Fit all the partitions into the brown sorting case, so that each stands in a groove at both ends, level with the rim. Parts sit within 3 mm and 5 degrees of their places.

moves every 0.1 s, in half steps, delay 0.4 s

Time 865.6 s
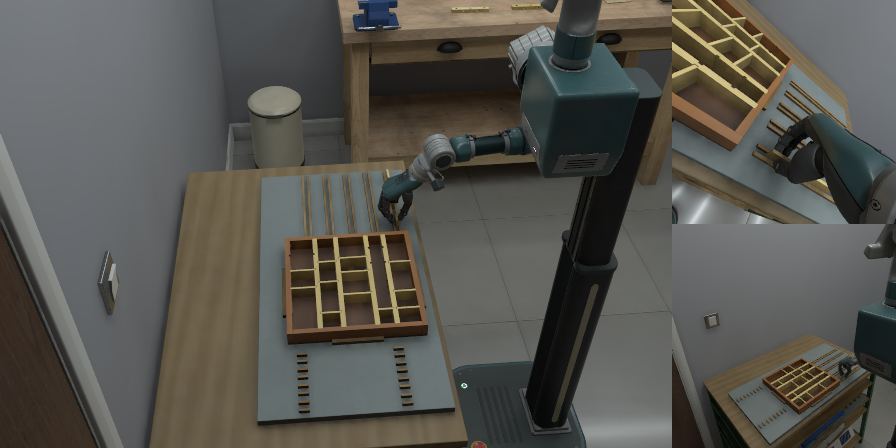C541 R534822622500600500400500493007t515536625i524558626m506558626r490541566l479540559e638769642

Rt502520492i498493496m499494496r500500497l500500497
Rt502520492i497491496m499492495
Rr500500497
R500496498r500500497l501501498
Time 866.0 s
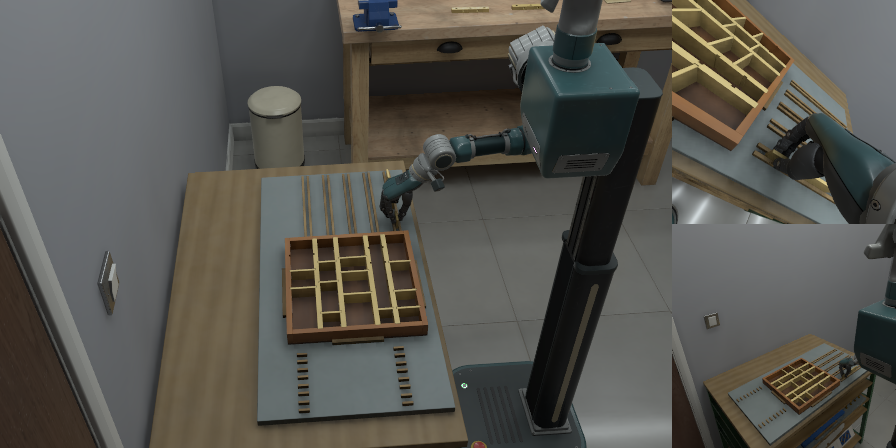C541 R534822622500600500400500493003t515537625i524554626m506555626r490541566l479540559e638769642

R500476498t503518493i498490496l501501498
R499452496500498500500r500500497l500501498
R496434484501488498500
R490428469503476495500r500501497l500500498
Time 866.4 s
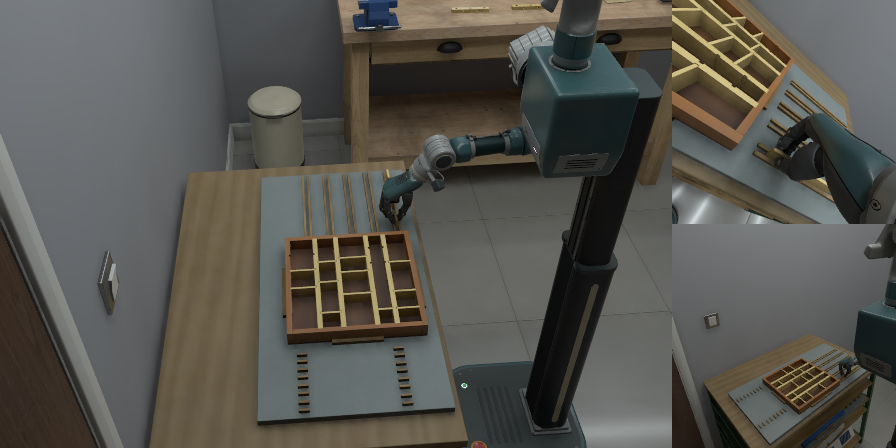C541 R534822622500600500400500493001t514540624i523555626m506556625r490541562l479540556e638769642

R486452452504460493500
R483482438506450490500r499501498l500501498
R479498433508446492500
R479500433509446494500
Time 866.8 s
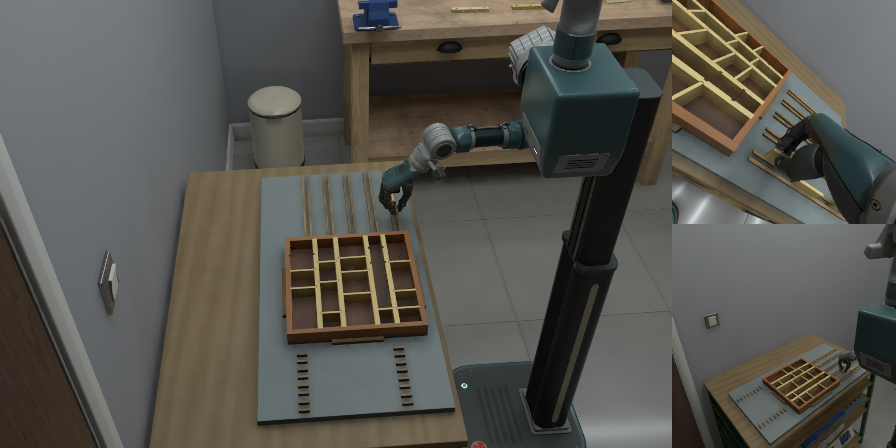C541 R533811620501600501401501487001t514540624i523555626m506556625r490541559l479541554e636768645

R481500433509446494500r500501499l500500499
R483500432511446493500e415508497
R483500432511446495500e416508486
R485500432510446498500e419506481
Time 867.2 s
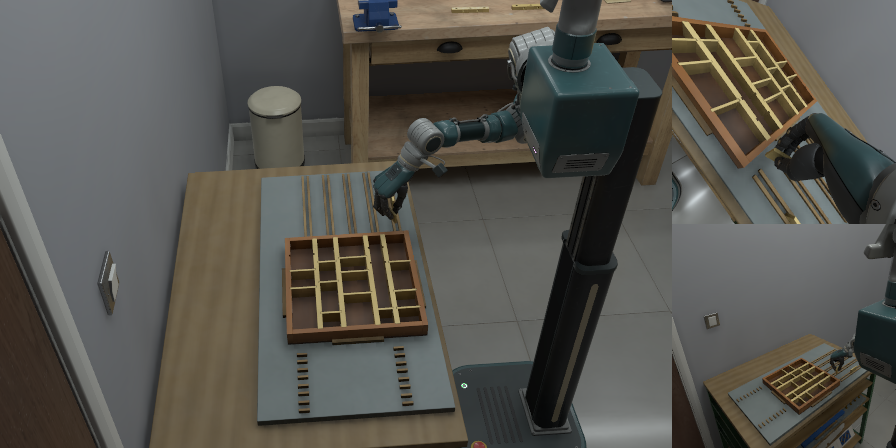C541 R529807607505600508413508452001t514540624i523555626m506556625r490542557l478542552e621769655

R485500434510446498500
R485498434512446499500
R486498435513446501500
R489502439511450501500
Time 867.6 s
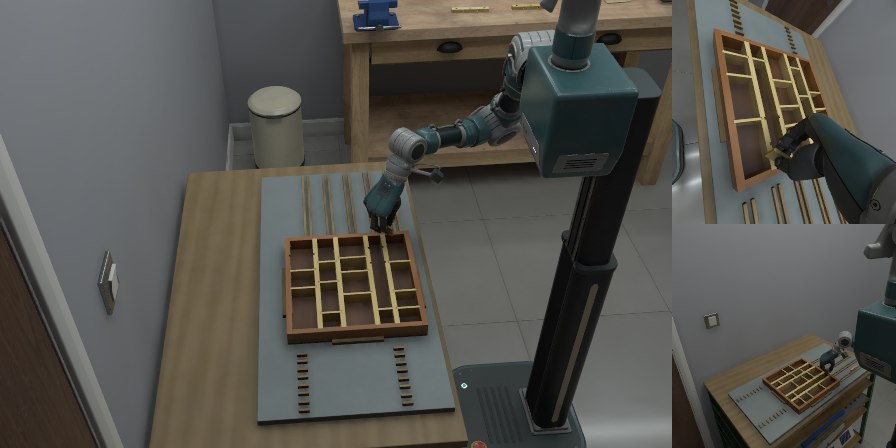C541 R525807594505598518439517423001t514540624i523555626m506556625r490542556l478542551e601770654

R492510452507462502500
R494516468504476501500
R498512484502488501500
hold
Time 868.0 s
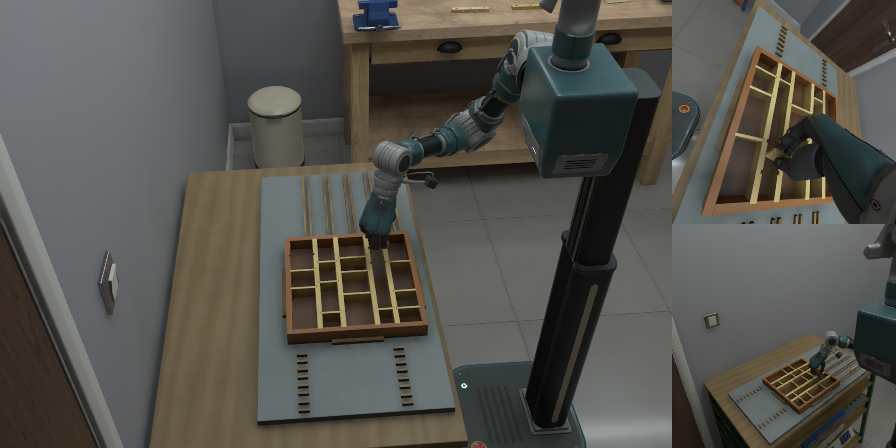C541 R521807580496596527475526407001t514540624i523555626m506556625r490542556l478542551e584770648

hold
hold
hold
hold
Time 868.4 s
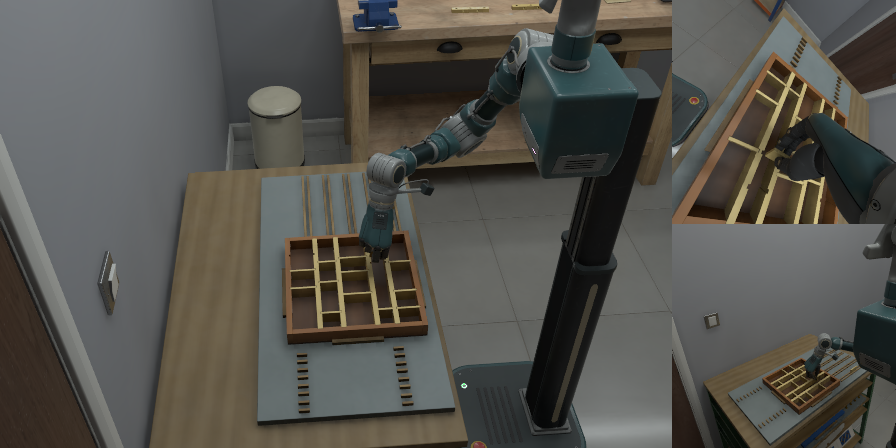C541 R520810575491595530490529405001t514540624i523555626m506556625r490542556l478542551e577770643

R504500499
hold
hold
hold
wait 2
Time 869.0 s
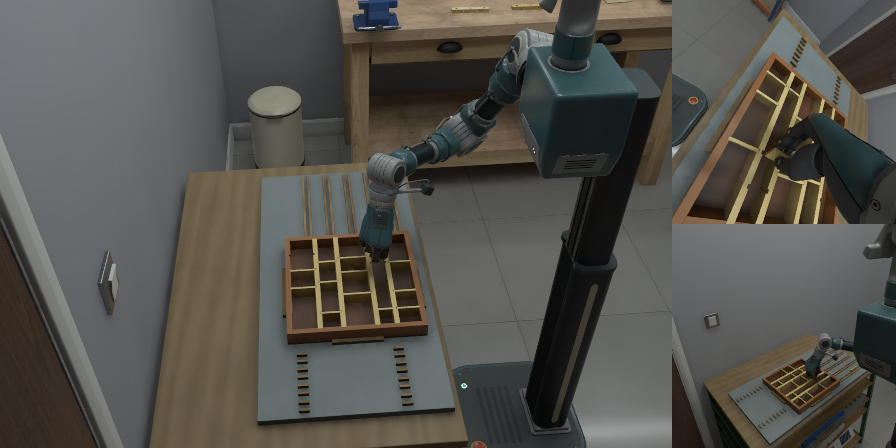C541 R520810575491595529489528405001t514540624i523555626m506556625r490542556l478542551e577770643

hold
R502510500493502498500
R502518501489502497500
R504516499492502500500
R506506492496502499500
R502502491496500491500
R499502496492496484500
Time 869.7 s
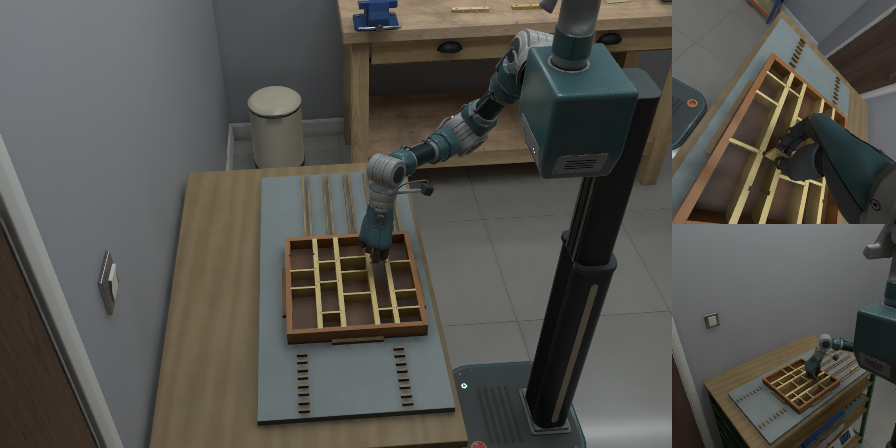C541 R520812575492596526489525404001t514540624i523555626m506556625r490542556l478542551e578770644

R498504500486484485500
R499504504479474489500e494494508
R500504510467480494500
R500506516460492498500
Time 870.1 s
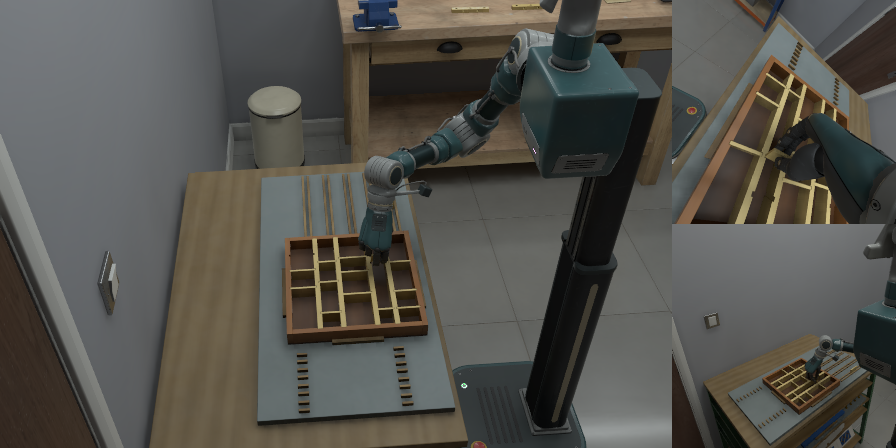C541 R520813574497598522490521403001t514540624i523555626m506556625r490542556l478542551e579771644

R501504512473500500500
hold
R500500498
R500500498500500500500
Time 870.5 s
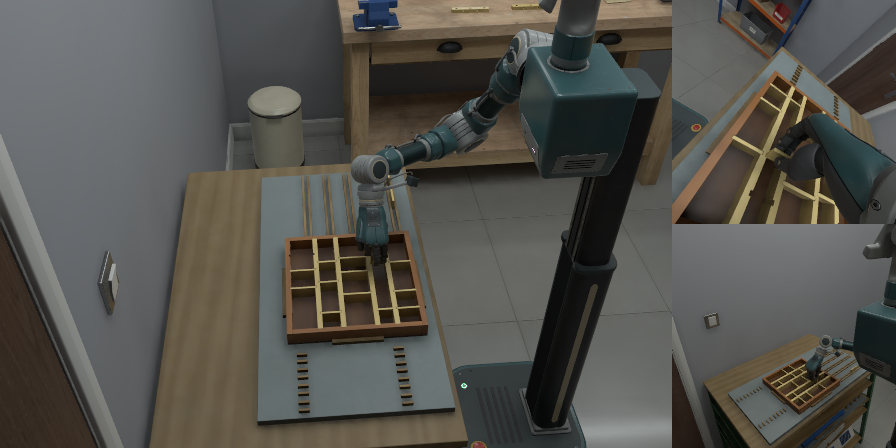C541 R520814575502600502504502400001t514540624i523555626m506556625r490542556l478542551e578770645

hold
hold
R504514499
R504528499
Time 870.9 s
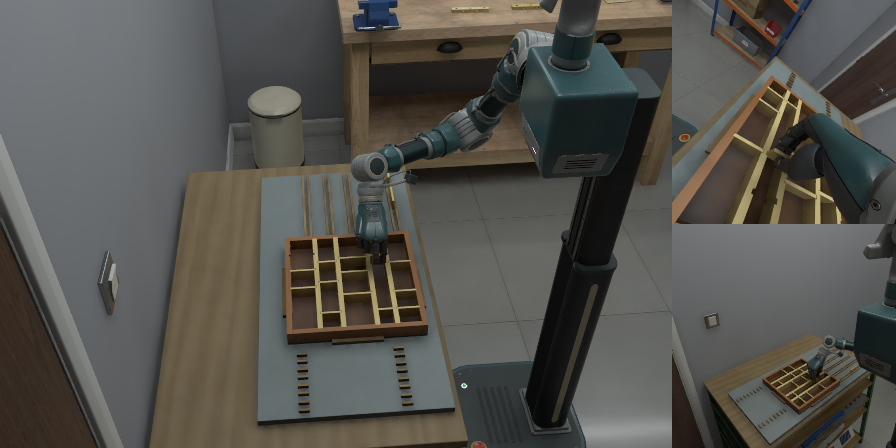C541 R520815576502600494504494400001t514540624i523555626m506556625r490542556l478542551e582770648

R502532500
R502526500
R502516500t503517494i498489496m500491497r500501499
hold
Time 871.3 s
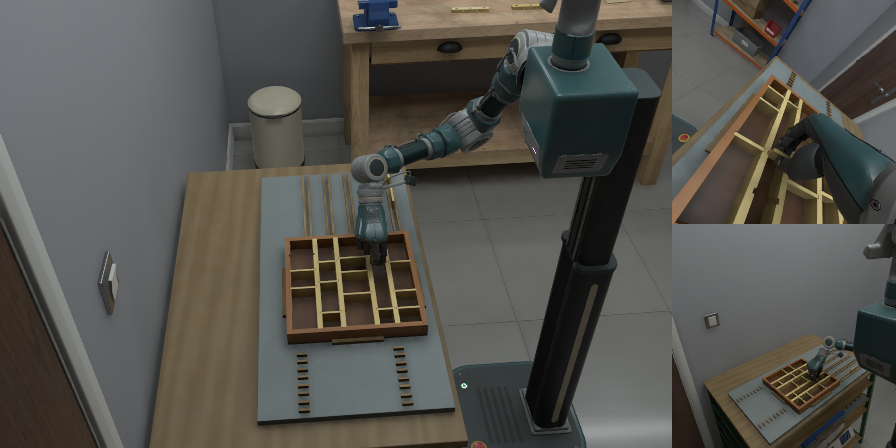C541 R520817576502600494504494400001t514540624i524555626m506556625r490542556l478542551e582770647

hold
hold
R502500500t502513496i498491497m499493497
Rt501505499i499497499m500498499
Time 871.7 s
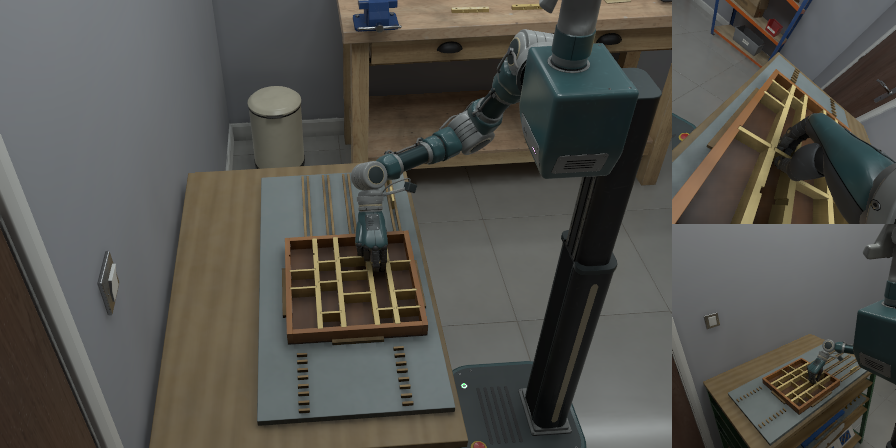C541 R520821576502600494504494400001t515540624i524555626m507556625r490543556l478542551e583771646

R502498500t500499500i500501500m500501500
Ri500501500m500501500
R502500500t500498500i500502500m500502500
Rt500498500i500502500m500502500
Rt500494499i500505499m500505499r500499501l500499501
Rt500491499i500508499m500508499r500499502
R504484499t500492500i500506500m499506500r500498506l501498505
R504460501m499503500r500499504l501499504
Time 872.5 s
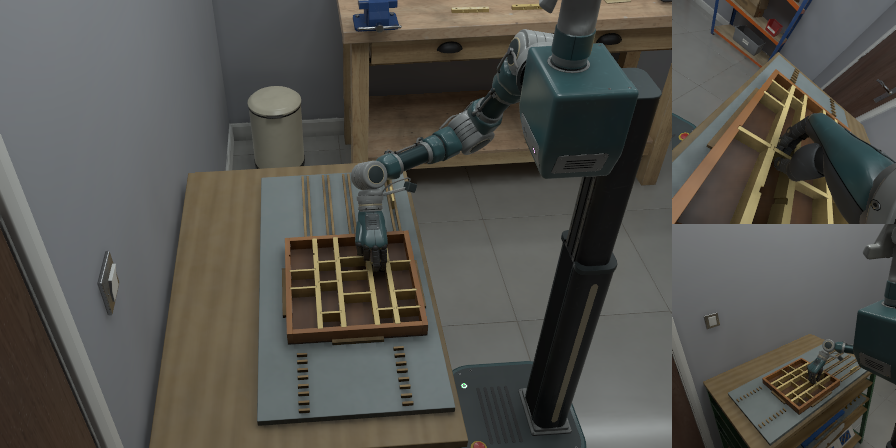C541 R520821576502600494504494400005t515538625i524558626m507558626r490543556l478542551e583771646

R505452521500514500500r500497504l501498504
R511462551502534500500r500499505l500500504
R516478574502550500500
R519490584502554500500e588486548
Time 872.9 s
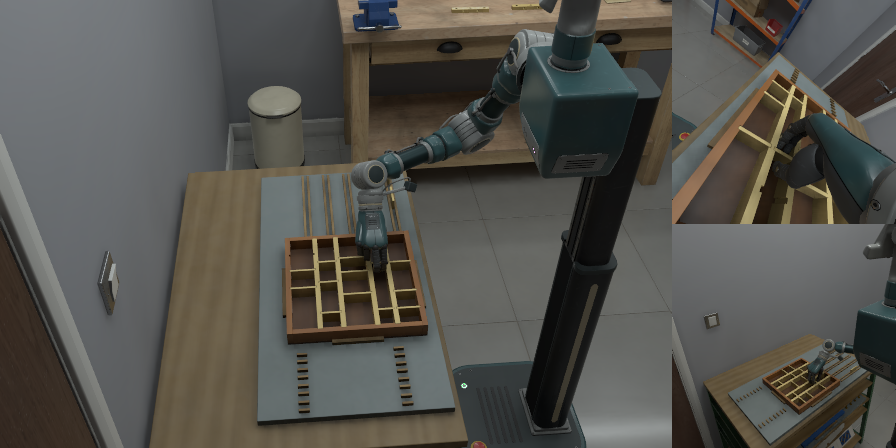C541 R520820576502600494504494400020t515530624i524565625m507566625r490542558l478540553e583771647

R517498586502556500500r500500502l501500501
R517500584502556500500r500500501
R517500584502556500500
R517500586504556499500
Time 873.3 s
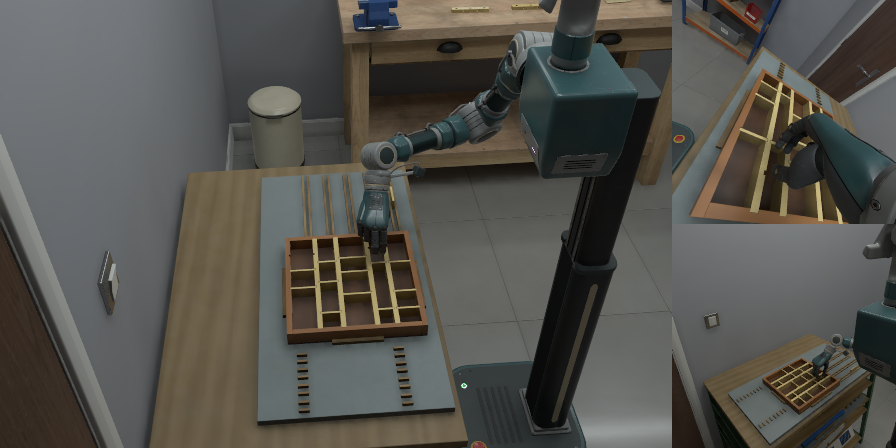C541 R522812586501600495482495402023t515528625i524565626m506566625r490540564l478539558e591768656

R517500586504556499500e582488500
R517500586504556499500e579494486
R517502586504558499500e573498478
R517502586503558497500e565502471
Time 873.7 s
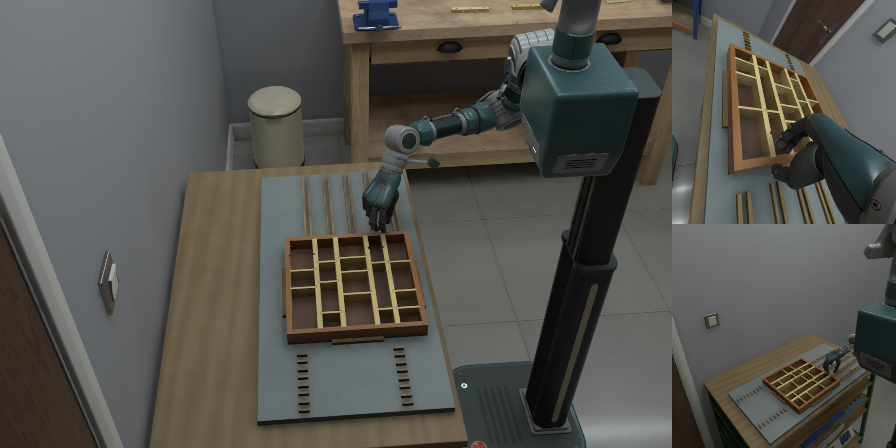C541 R525812605499600495443496418023t515528625i524565626m506566625r490540566l479539559e611764663

R517502584501556498500e555506464
R516504582501554498500e545510458
R515514566501544498500
R509526543501530498500
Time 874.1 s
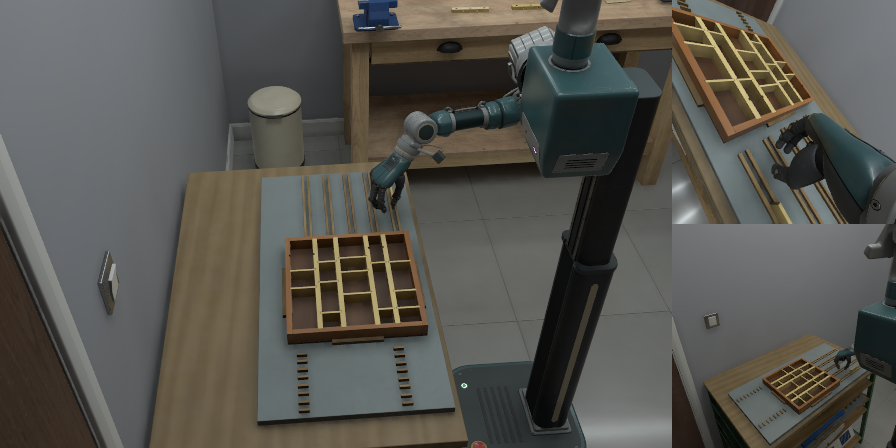C541 R528812625499600498414498449023t515528625i524565626m506566625r490540566l479539559e627762662

R505526521502516500500
R501512506502506500500
hold
hold
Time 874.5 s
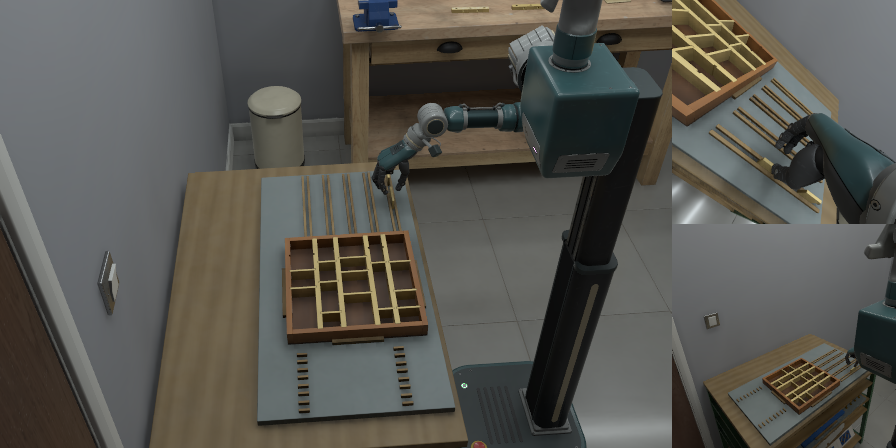C541 R532813642500600499401499485023t515528625i524565626m506566625r490540566l479539559e638764654

hold
hold
R498500499
hold
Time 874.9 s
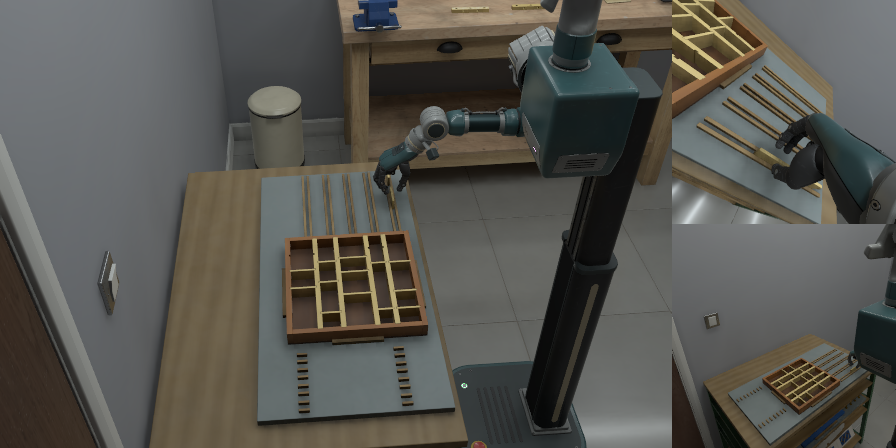C541 R533816645500600500400500493023t515528625i524565626m506566625r490540566l479539559e639765651

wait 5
R501518496t500506499i500493499m500495500
R501534496
R501530496t500506500i499493500m500495500
R500516498i499495500m500495500
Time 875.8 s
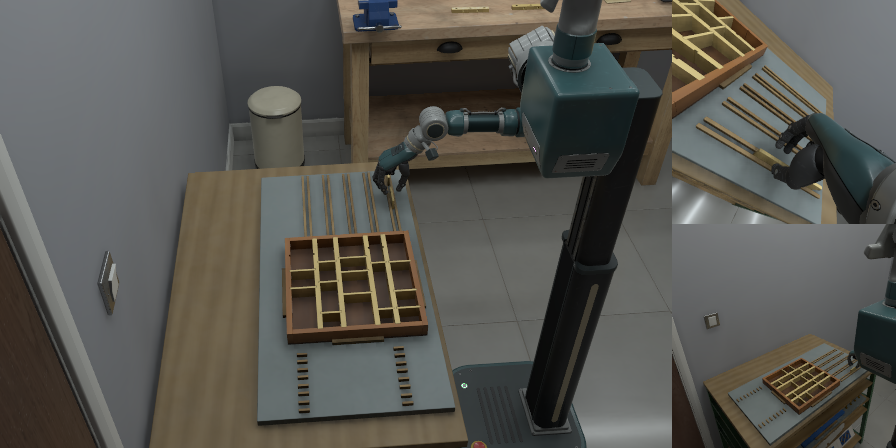C541 R532816645500600500400500493023t515528625i524565626m506566625r490540566l479539559e638765651

Rt500503500i500495500m500495500
Rt500504500i500494500m500495500
R501500498t500505500i500495500m500495500
Rt501500500i500499500m500495500
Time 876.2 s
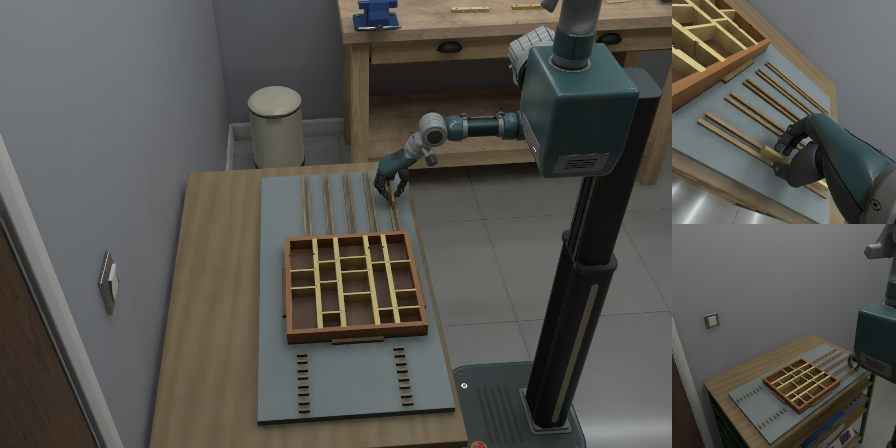C541 R532821645500600500400500493011t515534624i524559625m506561625r490540566l479539559e638766649

Rt500502499i499497499m500499499
Rt501509497i499494498m500498498r500500499
Rt502517494i498492497m500496497r500500497l500500497
Rt502519493i498490496m499493497
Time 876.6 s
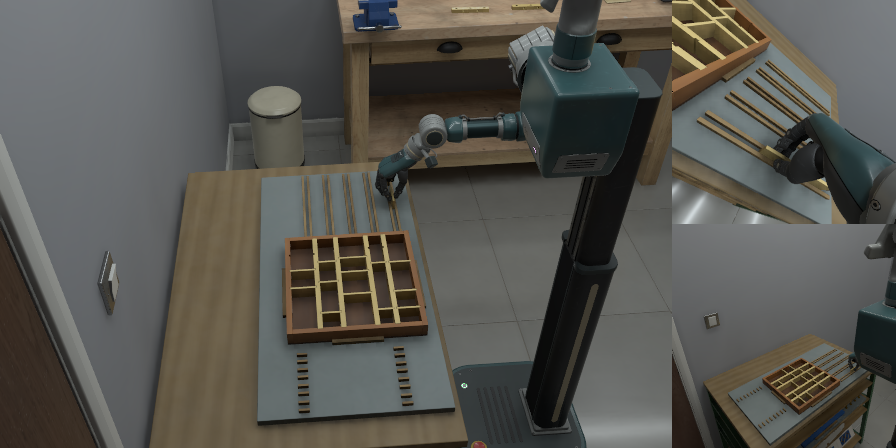C541 R532822645500600500400500493004t515536625i524554626m506555626r490540566l479539559e638766649

R500496498i497490496r500500497
R500474498r500500497l501501498
R497450495500498500500r500500497l501501498
R482434478501486498500m500493496r500500497l501501498
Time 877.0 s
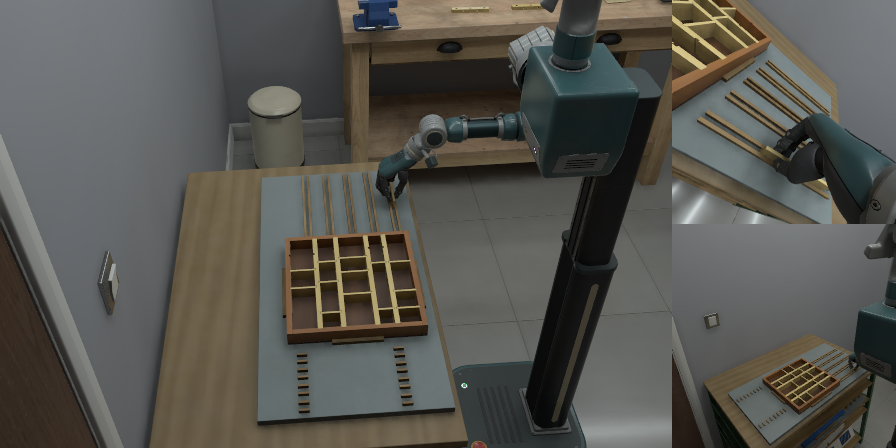C541 R532822645500600500400500493002t515537624i524553626m506554625r490540565l479539558e638766649

R460430456503472495500r500500497l500500498
R436454434504458493500
R422484419506448490500r500501498l500500498e375508537
R419498415506444490500e365508519
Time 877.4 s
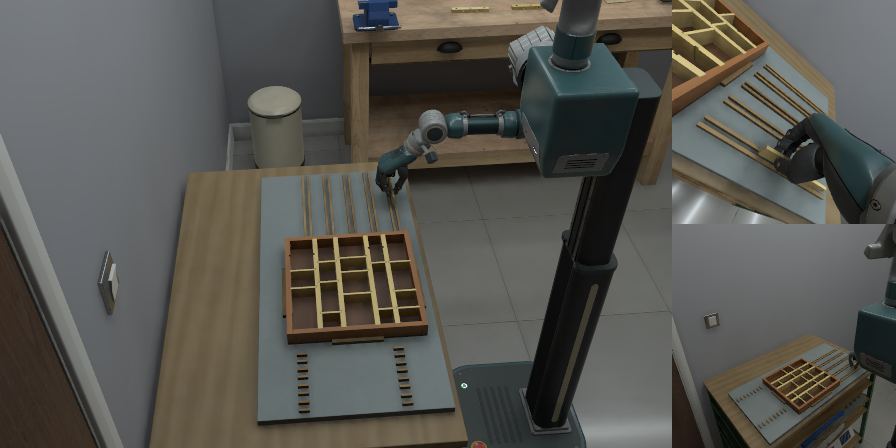C541 R532817645500600500400500492001t514538624i524553626m505554625r490540561l479540555e638765651

R419498413506444492500e363506503
R420498413509444494500r499501499l500501499e364504484
R420498411509444494500e366502467
R422498410509444496500e371496454
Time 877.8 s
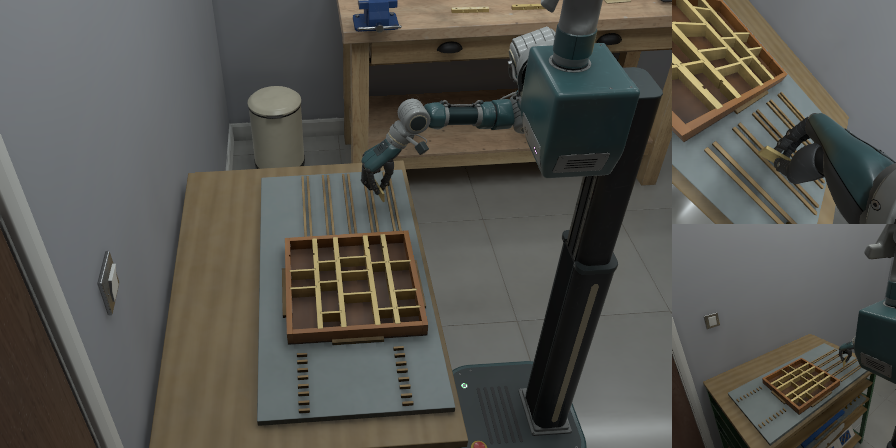C541 R520807632505600504407506464001t514538624i524553626m506554625r491540558l479540553e618765660

R422498412510444498500r500501499l500501499e377490444
R422498412510444498500e380482433
R424498412510444500500
R427498413511444501500
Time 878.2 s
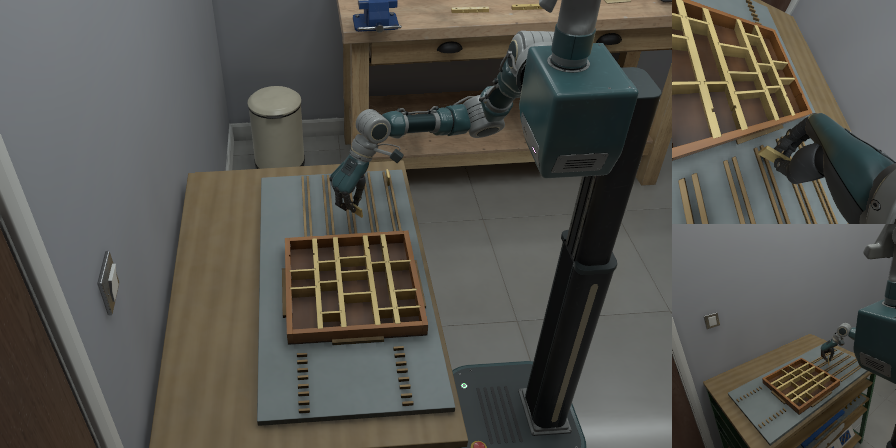C541 R502807615508599513430515430001t514538624i524553626m506554625r490541557l479541552e588767657

R431500420511448501500
R448506439509460502500
R467514459505474503500
R484512479500486502500
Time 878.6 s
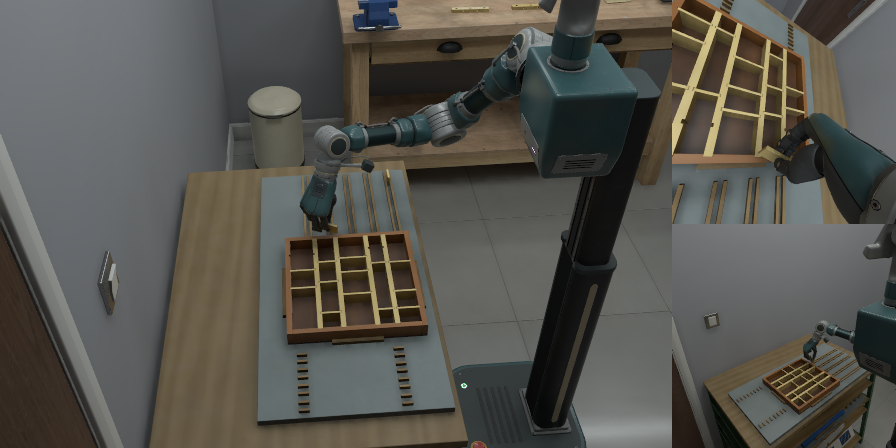C541 R485808597503597523466523409001t514538624i524553626m506554625r490542556l478542551e562763642

hold
R502498500
hold
hold
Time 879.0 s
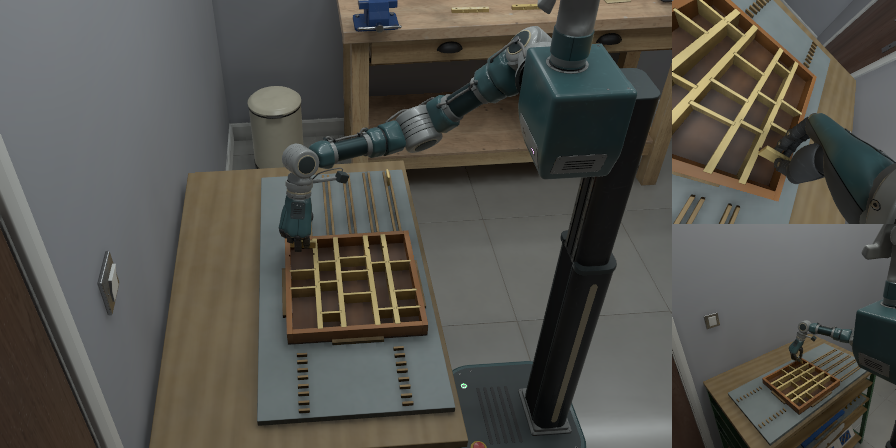C541 R472809583495596529494528404001t514538624i524553626m506554625r490542556l478542551e546755628

hold
hold
R504500499
hold
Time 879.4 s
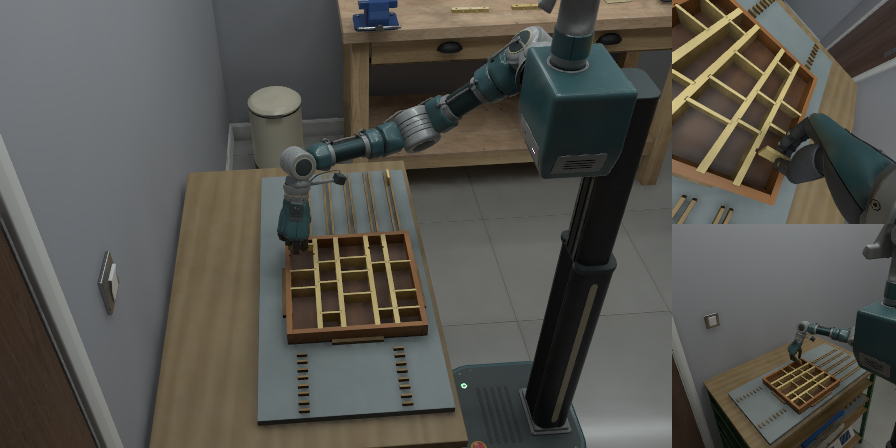C541 R471810583494596528496528404001t514538624i524553626m506554625r490542556l478542551e545755626

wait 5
R502508500496506499500
R502516501491510498500
R505514497493506498500
R506504490498502499500
